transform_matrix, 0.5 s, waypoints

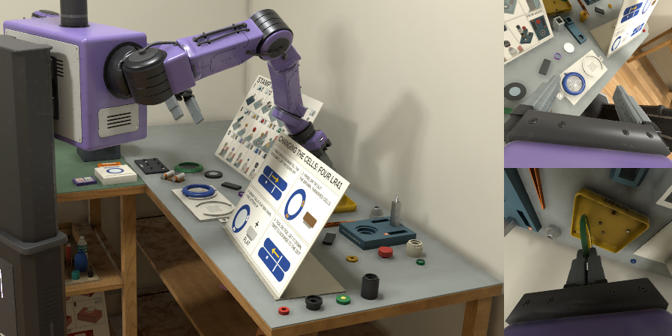R 646 -297 99, 44 -36 -82, 7 93 -37, 8. L 443 52 219, -6 -71 -71, -93 -22 30, 94. Base. Camera -912 -1469 742, 69 65 -31, 69 -72 4
right matrix: -0.894 0.074 0.442 0.646 -0.102 0.927 -0.362 -0.297 -0.436 -0.369 -0.821 0.099; gripper: 0.008
left matrix: 0.369 -0.927 -0.064 0.443 -0.674 -0.219 -0.705 0.052 0.640 0.303 -0.706 0.219; gripper: 0.094
base: 0.000 0.000 0.000

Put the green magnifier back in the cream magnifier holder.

right matrix: -0.891 0.074 0.448 0.632 0.176 0.966 0.191 -0.302 -0.418 0.249 -0.874 0.176; gripper: 0.000
left matrix: 0.368 -0.927 -0.064 0.443 -0.674 -0.219 -0.705 0.052 0.640 0.303 -0.706 0.219
